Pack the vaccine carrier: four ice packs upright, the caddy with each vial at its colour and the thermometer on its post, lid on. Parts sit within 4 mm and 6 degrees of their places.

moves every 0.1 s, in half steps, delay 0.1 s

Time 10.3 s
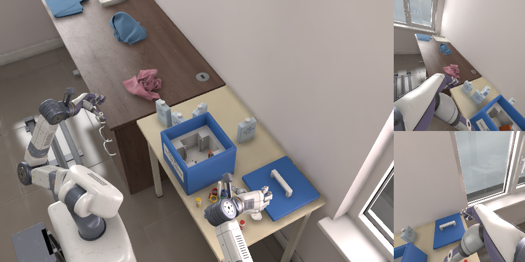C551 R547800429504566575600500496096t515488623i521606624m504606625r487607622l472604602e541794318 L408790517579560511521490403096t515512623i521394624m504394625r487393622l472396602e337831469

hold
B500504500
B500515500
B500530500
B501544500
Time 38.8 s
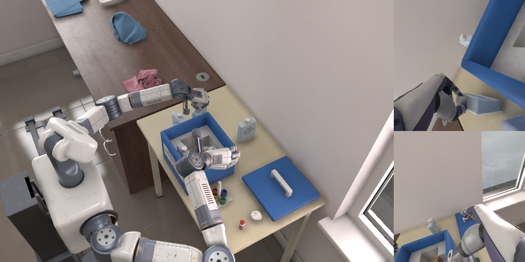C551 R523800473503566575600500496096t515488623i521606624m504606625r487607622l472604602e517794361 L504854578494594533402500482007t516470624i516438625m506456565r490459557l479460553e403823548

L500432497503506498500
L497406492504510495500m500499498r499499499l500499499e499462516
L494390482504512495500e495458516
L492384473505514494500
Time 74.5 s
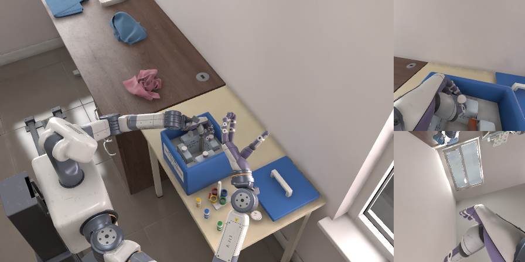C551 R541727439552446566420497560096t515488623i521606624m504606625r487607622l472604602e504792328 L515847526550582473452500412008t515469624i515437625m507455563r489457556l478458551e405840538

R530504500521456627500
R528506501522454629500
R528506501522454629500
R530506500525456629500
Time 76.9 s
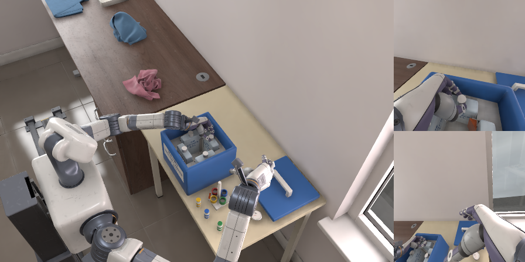C551 R543770433472562573592497539096t515488623i521606624m504606625r487607622l472604602e509804338 L515847526550582473452500412008t515468624i515436625m507455563r489457556l478458551e404840538

R494512495
R496506495
hold
R500500500498500501500
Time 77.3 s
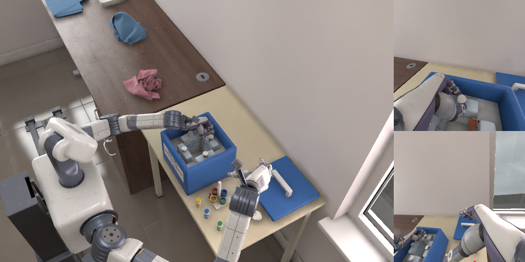C551 R541773432469564570591500541096t515488623i521606624m504606625r487607622l472604602e509804338 L515847526550582473452500412008t515468624i515436625m507455563r489457556l478458551e405840538

hold
hold
hold
Ri499500500m500495500r500499500
Ri497500500m500471496r500482501l500495503
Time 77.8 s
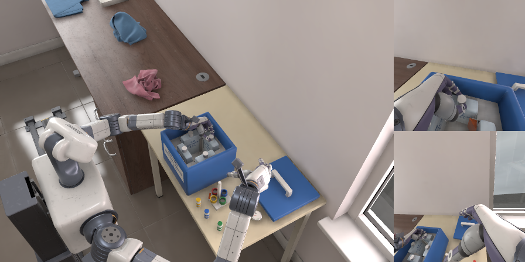C551 R541773432468564570591500541096t515488623i521606624m504606625r487607622l472604602e509804338 L515847526550582473452500412008t515468624i515436625m507455563r489457556l478458551e405840538

Ri495500500m501447477r501452490l503467506
Rm502448460r502438461l507440489
Ri497500500m502469456r502457449l507443460
Rr501483462l502471455
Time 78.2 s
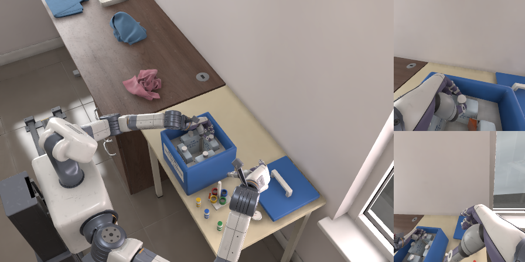C551 R541773432468564570591500541076t515488623i517604624m505554603r488557609l476568607e509804338 L515847526550582473452500412008t515468624i515436625m507455563r489457556l478458551e405840538

Rm500499489r501498481l500496471
Rm500500496l500502489
Rr500500495l501500496 L500498500
hold
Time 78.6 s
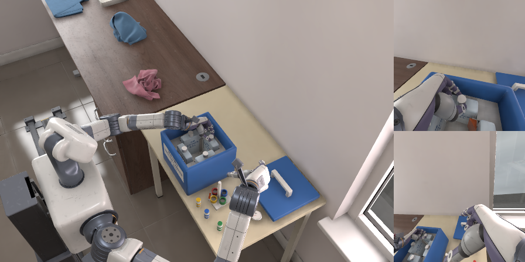C551 R541773432468564570591500541072t515488623i515605624m506544575r490540568l478539561e509804338 L515847526550582473452500412008t515468624i515436625m507455563r489457556l478458551e405840538

hold
hold
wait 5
R492520503499494498500t500511501i500484501 L500502500t502484495i503516495
R484544509498490497500t500512501 Lt500499500i500501500
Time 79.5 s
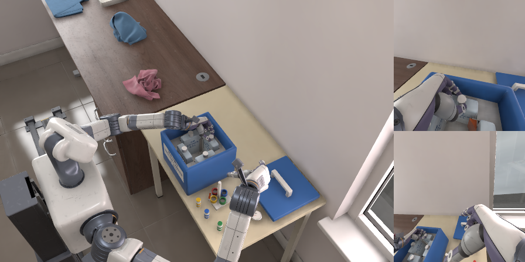C551 R541773432468564569591500542071t515488623i515605624m506544574r490540566l479539560e509804338 L515847526550582473452500412008t515468624i515436625m507455563r489457556l478458551e405840538

R478570514496484498500t500514501i500486501 L502502499t500502500i500498500
R478586517495480496500t500512500i500487500 L502498499t500504500i500496500
R476596518493478498500t500513500i500487500 L502482499t500508500i500494500m500501503r500501502l500501501
R474600519492476496500t500512500i500489500 L500460500t501508500i500494500m500501507r500502504l500502504
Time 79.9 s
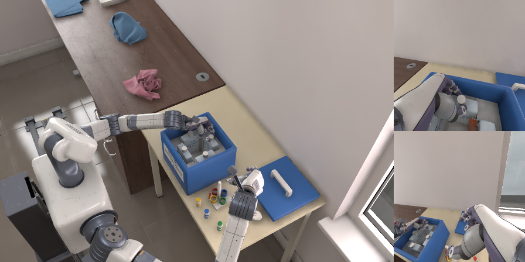C551 R536791435461568562584500554039t515508624i515580625m506544574r490540566l479539560e506812335 L515846526550582473453500412015t515473624i515431625m507455564r490457557l478459552e405840538

R473598520494474495500t500511500i500495500 L492440496498502497500t501504500i500498500m499502507r500501503l500501503
R473600520494472495500t500503500i500496500l500500499 L483432490496502491500t500501500m499500506r500501507l501501506
R473600520492472493500t500512498i501485497m500500498r500501498l500500498 L467426482491502484500m500500505
R474598519492472493500t500499500i500499500m500499500r500501500l501500500 L455426474488504481500m500500502l501501504e469494516
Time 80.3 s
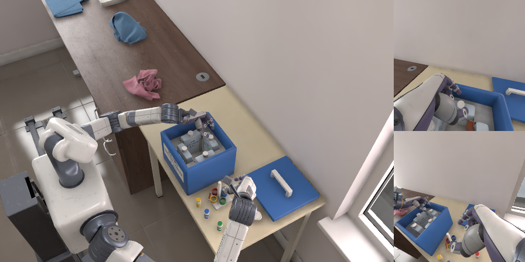C551 R530811439453572550572500569024t515518624i516571625m506544573r490540565l478539559e503820335 L512832524555578469452500413020t515478624i515429625m506456572r490459564l478461558e405837540

R474598519494472492500t501510499i501492499m500500499r500500499l501500499 L447430470489504478500m500500502r500500502e462498516
R474600519494474492500t500498501i499507501m500500501r500500501l500500501 L447438470489504478500e461502512
R474602519494474492500m500500501 L455458474490502483500
R473600520494472492500 L464476479492502489500
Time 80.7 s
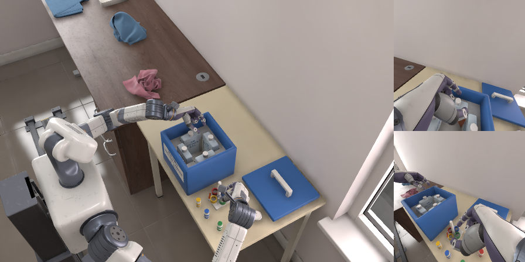C551 R525829442449577539560500580019t515522624i516570625m506544573r490540565l479539559e501826337 L503820518564568463450500414020t515478624i515429625m506457574r490459566l479461559e399837542

R474600519494472492500 L480494487
R474600519495474494500 L494498495
R474600519497474492500
R473600518497476492500
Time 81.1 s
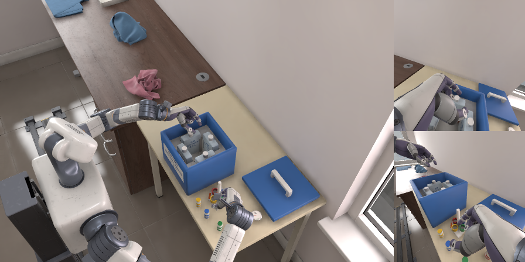C551 R519853446446581524541500591024t515520625i515574625m506543574r490540566l478539560e498836342 L500818516566565461449500414020t515478624i515429625m506457574r490459566l479461559e396838542

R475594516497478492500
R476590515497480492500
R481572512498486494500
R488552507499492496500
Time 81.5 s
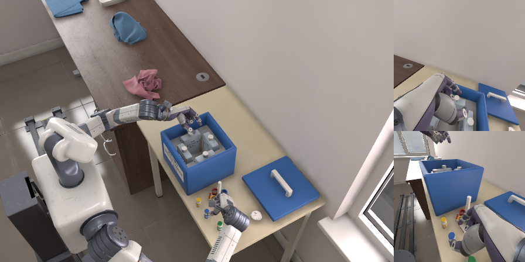C551 R515871449447584515528500596024t515520625i515574625m506543574r490540566l478539560e495843347 L500818516566565461449500414020t515478624i515429625m506457574r490459566l479461559e396838542

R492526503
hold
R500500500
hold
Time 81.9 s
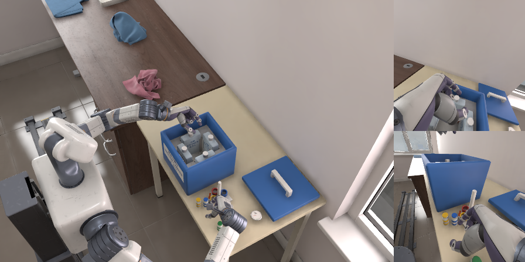C551 R514874449448584515526500596024t515520625i515574625m506543574r490540566l478539560e495844347 L500818516566565461449500414020t515478624i515429625m506457574r490459566l479461559e396838542

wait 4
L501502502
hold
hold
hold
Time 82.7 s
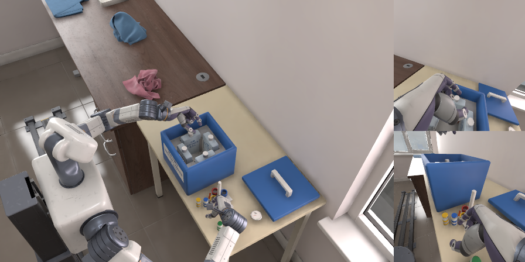C551 R514874449448584515526500596024t515520625i515574625m506543574r490540566l478539560e495844347 L500819516566565461449500414020t515478624i515429625m506457574r490459566l479461559e396838542

R512488486502506506500
R526478471503514510500
R541478454505522516500e494482459
R547488447507524520500
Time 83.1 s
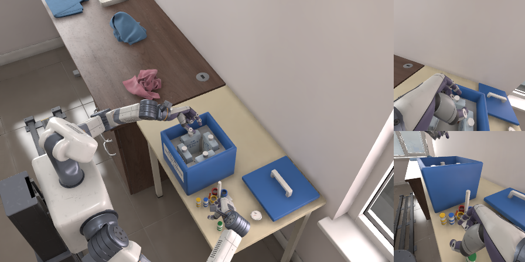C551 R517871446445581519533500595024t515520625i515574625m506543574r490540566l478539560e494843345 L500819516566565461449500414020t515478624i515429625m506457574r490459566l479461559e396838542

R551500441507524520500
R545510446508522517500
R531522462505518514500
R513528480504512509500
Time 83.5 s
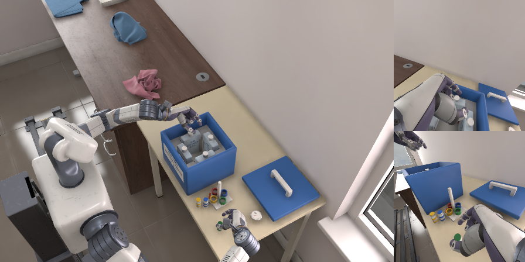C551 R527872434439572534549500587024t515520625i515574625m506543574r490540566l478539560e491841336 L500818516566565461449500414020t515478624i515429625m506457574r490459566l479461559e396838542

R502520493
L500500500
hold
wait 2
R495516504
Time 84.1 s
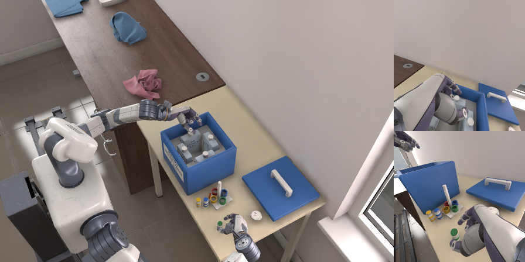C551 R527875433439570536551500586024t515520625i515574625m506543574r490540566l478539560e489842335 L500818516566565461449500414020t515478624i515429625m506457574r490459566l479461559e396838542

R492532506499500498500t500506500i500496500
R489540508
R490534507t500506500i500496500
R495522504t500505500i500496500
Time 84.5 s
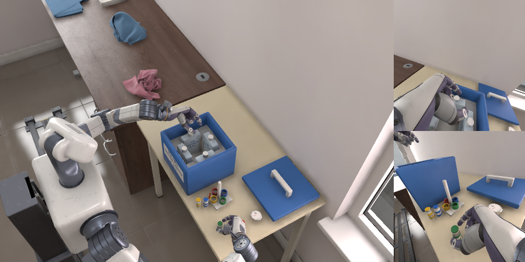C551 R526880435439571536551500586017t515524625i515571625m506543574r490540566l478539560e488844336 L500818516566565461449500414020t515478624i515429625m506457574r490459566l479461559e396838542

Rt500505500i500496500
Rt500505500i500496500
Rt500505500i500495500
Rt500505500
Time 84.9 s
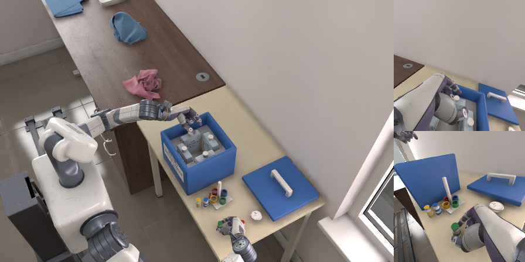C551 R525882435439571536551500586009t515531625i515566625m506543574r490540566l478539560e488845337 L500818516566565461449500414020t515478624i515429625m506457574r490459566l479461559e396838542

Rt500501500i500499500
Rt500506498i501495498m500500499l501500499
Rt500511496i501489497m500500497r500500497l501500497
Rt501514495i502486496
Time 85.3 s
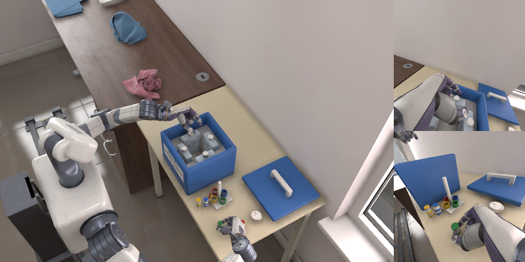C551 R525882435439571536551500586007t515532624i515565625m506543573r490540565l479539559e488845337 L500818516566565461449500414020t515478624i515429625m506457574r490459566l479461559e396838542

Rm500500497r500500497l501500497
Rt502513496i502486496m500500497r500500497l501501497
Rm500500497
Rm500500497r500500497l500500498
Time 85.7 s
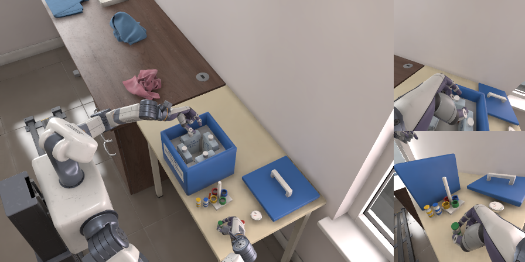C551 R525882435439571536551500586006t515533624i515564625m506544569r490540561l479540555e488845337 L500818516566565461449500414020t515478624i515429625m506457574r490459566l479461559e396838542

R498490501m500500497r500501497l500500498
R500474503500504500500
R501464512500512500500m500500497r500501497l500501498
R502464523500520500500
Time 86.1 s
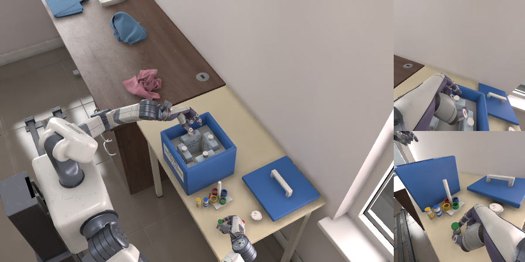C551 R525879435440571537552500585006t515533624i515564625m507544566r490541558l479540553e488844336 L500818516566565461449500414020t515478624i515429625m506457574r490459566l479461559e396838542

R504470535500528500500
R504474542500534500500m500501498r500501499l500501499
R502478546500538500500
R501482544500538500500
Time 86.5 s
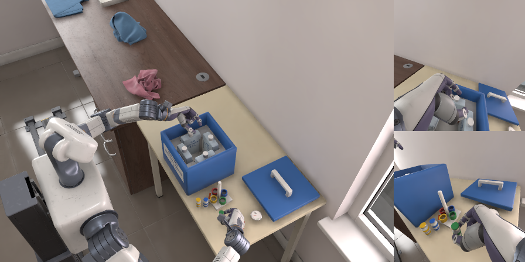C551 R526873444450571550571501570006t515533624i515564625m507544563r490542556l478541551e488843334 L500818516566565461449500414020t515478624i515429625m506457574r490459566l479461559e396838542

R501484544500538500500
R504486545501536502500
R503488548503536500500
R502490549502538499500e488538541
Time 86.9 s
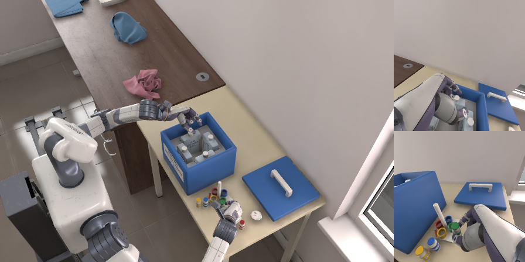C551 R528870454464571561587501550006t515533624i515564625m507545563r490542556l478541551e487846338 L500818516566565461449500414020t515478624i515429625m506457574r490459566l479461559e396838542

R502494549500536500500
R505498546500534500500
R503508538500526500500
R502516523500516500500
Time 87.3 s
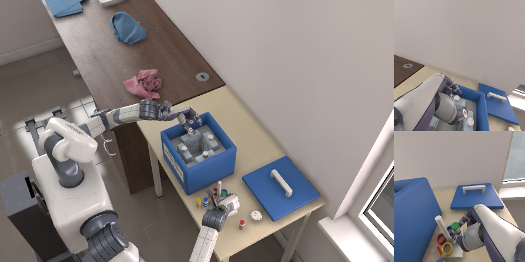C551 R528869464479571568596500529006t515533624i515564625m507545563r490542556l478541551e483855349 L500818516566565461449500414020t515478624i515429625m506457574r490459566l479461559e396838542

R502518509500508500500
R501512502499504498500
hold
hold
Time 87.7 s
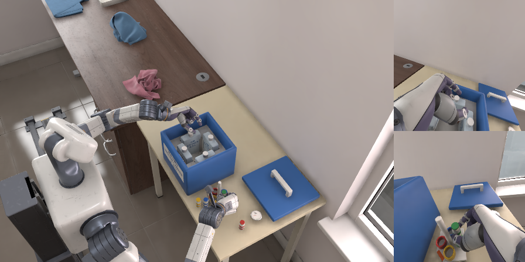C551 R529872465482571568597500525006t515533624i515564625m507545563r490542556l478541551e482857351 L500818516566565461449500414020t515478624i515429625m506457574r490459566l479461559e396838542

hold
hold
R497508500
R496516498502500499500
R496520498
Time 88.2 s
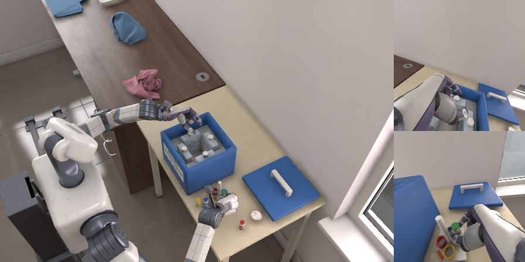C551 R528873465482571568597500525006t515533624i515564625m507545563r490542556l478541551e481858351 L500818516566565461449500414020t515478624i515429625m506457574r490459566l479461559e396838542

R499520498
R500520500
R500520500
R500518500
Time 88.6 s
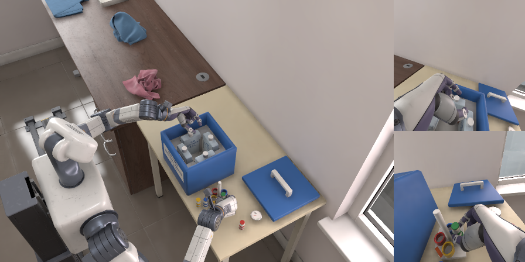C551 R528877465483571569597499525006t515533624i515564625m507545563r490542556l478541551e479859350 L500818516566565461449500414020t515478624i515429625m506457574r490459566l479461559e396838542

R500518500
hold
R500504500
hold
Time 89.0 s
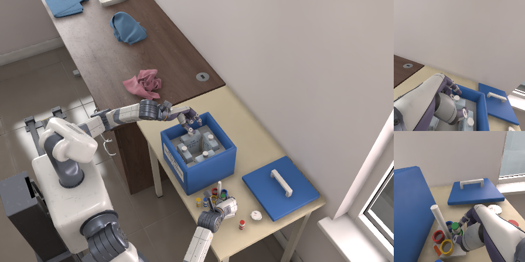C551 R528879465483571569597499525006t516533624i515564625m507545563r490542556l478541551e478860350 L500818516566565461449500414020t515478624i515429625m506457574r490459566l479461559e396838542

R500502500t500513496r499501499
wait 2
Rt500510497i502490497
Rt500503499i500496499
Rt500499500i500501500
Rt500497500i500503500
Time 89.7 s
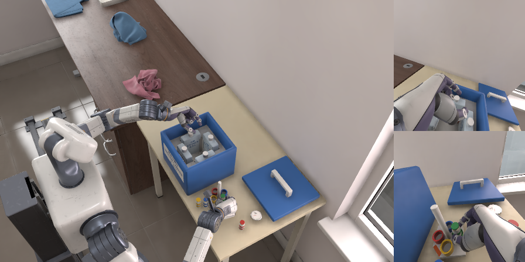C551 R528880465483571569597499525008t515532624i515565625m507545563r490543556l478542551e478860350 L500818516566565461449500414020t515478624i515429625m506457574r490459566l479461559e396838542

Rt500495500i500505500
Rt500492500i500506500m500499505r500498504l500499504
Rt500494500i500502500m500498507r500499503l500499503
Rt500497500m500499508r500498507l501498506
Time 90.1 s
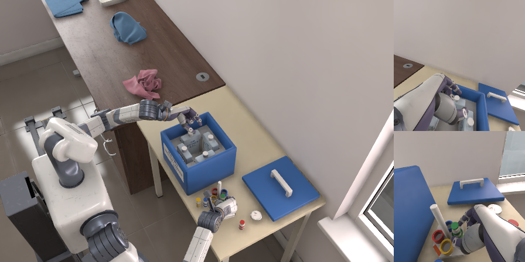C551 R528880465483571568597499525017t515524624i515571625m507543567r490541559l478541554e478860350 L500818516566565461449500414020t515478624i515429625m506457574r490459566l479461559e396838542

Rm500500506r500499504l501500503
Rm500501504l500500503
R502494499t500501500m500501503r500500504l501499503
R502476493499504498500t500505499i500496499m500500501r500500502l501499502
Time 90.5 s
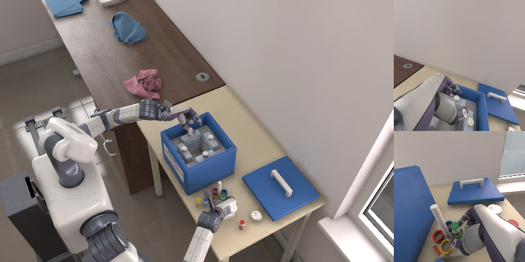C551 R528880465483571569597499525018t515524624i515570625m507543573r490540563l478540557e478860350 L500818516566565461449500414020t515478624i515429625m506457574r490459566l479461559e396838542

R502452489499508498500t500499500i500501500m500500501r500500503l501499502
R496434488496518498500t500499500i500500501e504500509
R494424492492530499500i500501501e503508530
R490424497490538500500e503514553
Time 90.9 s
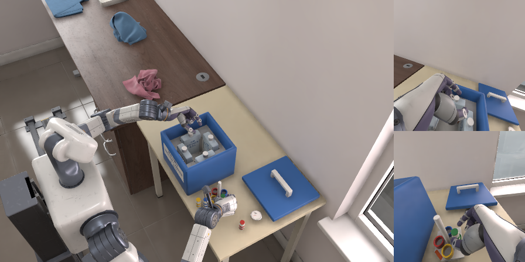C551 R528870462490572568599499516017t515525624i515570626m507543574r490540566l479539560e479859351 L500818516566565461449500414020t515478624i515429625m506457574r490459566l479461559e396838542

R487424502490540500500e507514570
R485428506490540500500
R484430512491540502500
R482434516491538502500
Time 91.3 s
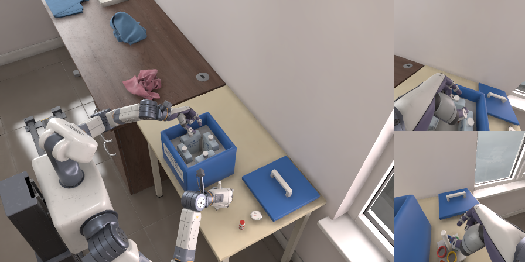C551 R526853463510577563599499485017t515524624i515569626m507543574r490540566l479539560e481862368 L500818516566565461449500414020t515478624i515429625m506457574r490459566l479461559e396838542

R478442521490536503500
R480464527492532503500
R483492530492528503500
R491522524494520502500e494498542
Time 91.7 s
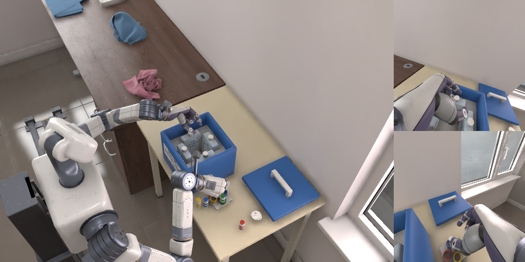C551 R523845467521580556594500465017t515524624i515569626m507543574r490540566l479539560e483861383 L500818516566565461449500414020t515478624i515429625m506457574r490459566l479461559e396838542

R498534517496516501500e492502519
R500528507
hold
hold
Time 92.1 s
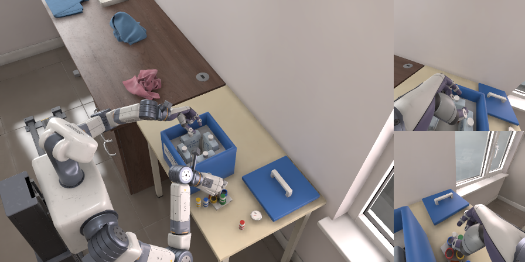C551 R523850469526582552590499456017t515524624i515569626m507543574r490540566l479539560e481861389 L500818516566565461449500414020t515478624i515429625m506457574r490459566l479461559e396838542

hold
hold
R502518503
R505534506500500503500t500504501i500494500
R504540509
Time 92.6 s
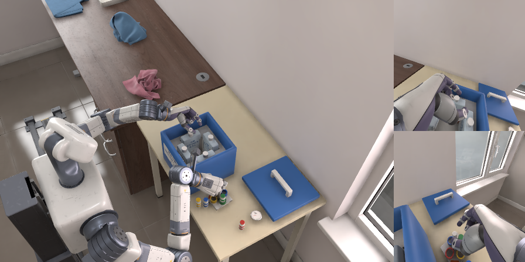C551 R523853470525582551590500456017t515524624i515569626m507543574r490540566l479539560e481861389 L500818516566565461449500414020t515478624i515429625m506457574r490459566l479461559e396838542

R504532509t500505500i500494500
R502522506t500506500i501493500
Rt500506500i501493500
Rt500505500i501493500
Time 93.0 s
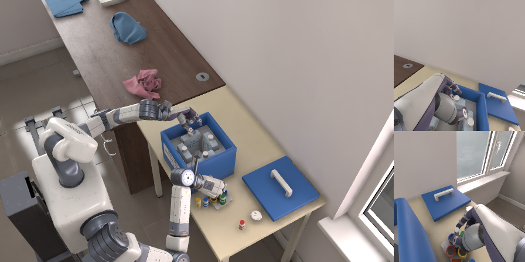C551 R524859471525582551590500456005t515532625i516560626m507543574r490540566l479539560e478863387 L500818516566565461449500414020t515478624i515429625m506457574r490459566l479461559e396838542

Rt500506499i500499499
Rt500504498i500495498r500500499
Rt500508497i501491496m500500498r500500498l500501498
Rt501511496i502485495m500500497r500500497l501500497
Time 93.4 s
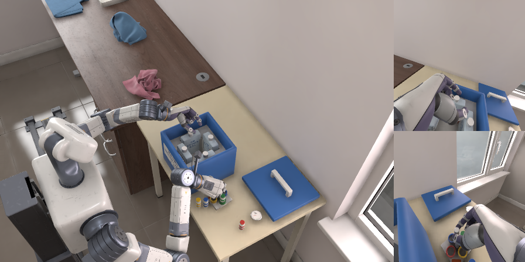C551 R524859471525582551590500456003t515534624i516559626m507543574r490540566l479539560e478863387 L500818516566565461449500414020t515478624i515429625m506457574r490459566l479461559e396838542

Ri502487496m500500497r500500497l501500497
Rm500500497r500500497l501501497
Rm500500497r500500497l501500497
Rm500500497r500500497l500500498
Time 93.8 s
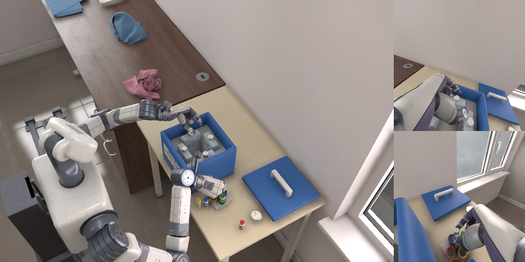C551 R524859471525582551590500456002t515533624i516557626m507544570r490540561l479540555e478863387 L500818516566565461449500414020t515478624i515429625m506457574r490459566l479461559e396838542

Rm500500497r500501497l500500498
hold
R502494499500496500500t502512497m500500497r500501497l500501498
R506484495502492499500
R512482493502484499500m500500497r500501498l500501498
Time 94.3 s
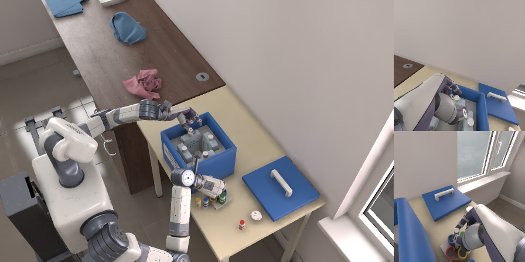C551 R524858471524582552591500458002t515533624i516557626m507544566r490541558l478540553e479863387 L500818516566565461449500414020t515478624i515429625m506457574r490459566l479461559e396838542

R514488492500474500500
R514494492500466500500e524488452
R514498492500462500500m500501498r500501499l500501499
R515498494500460500500
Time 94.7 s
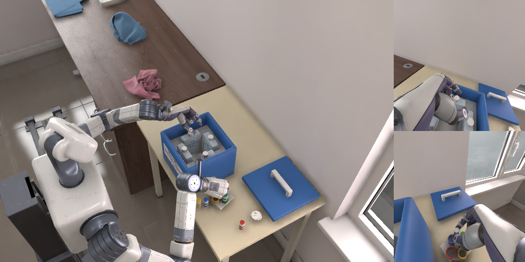C551 R526856470514582555597500476002t515534624i516557626m507544564r490542556l478541551e482861381 L500818516566565461449500414020t515478624i515429625m506457574r490459566l479461559e396838542

R514498495500458500500
R514498495500458500500
R514500495500460500500
R512500496500460500500
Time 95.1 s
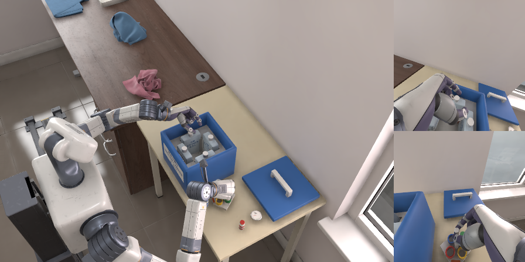C551 R528856469497582557600500505002t515534624i516557626m507545562r490542556l478542551e486858371 L500818516566565461449500414020t515478624i515429625m506457574r490459566l479461559e396838542

R513500498500458500500
R513498498502460499500
R512498496503460500500
R510500497500460500500
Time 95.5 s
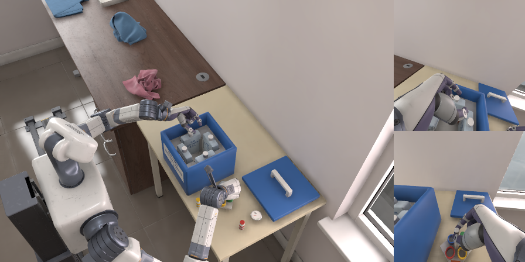C551 R531856468479582553593500537002t515534624i516557626m507545562r490542556l478542551e492852362 L500818516566565461449500414020t515478624i515429625m506457574r490459566l479461559e396838542

R510500497500460500500
R510498500500458500500
R510498500500458500500
R508498501500458500500
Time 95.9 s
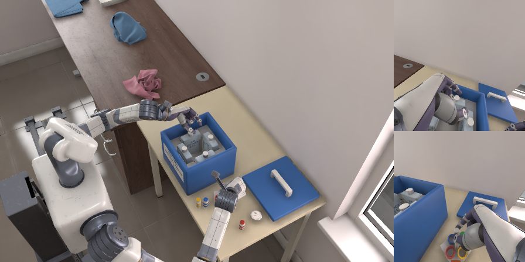C551 R532856468467582546581500559002t515534624i516557626m507545562r490542556l478542551e495848361 L500818516566565461449500414020t515478624i515429625m506457574r490459566l479461559e396838542

R506500501500460500500
R504500502500460500500
R504500502500460500500
R505500504500458500500
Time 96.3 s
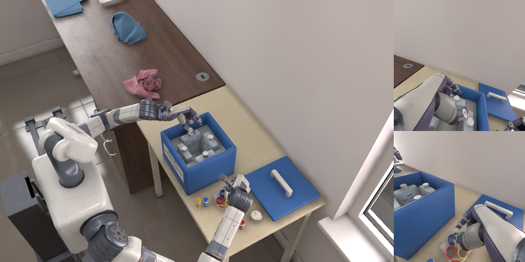C551 R533856467454582533558500582002t515534624i516557626m507545562r490542556l478542551e501843365 L500818516566565461449500414020t515478624i515429625m506457574r490459566l479461559e396838542

R505500504500458500500
R502498503500460500500
R502498503500460500500
R501500504499458498500
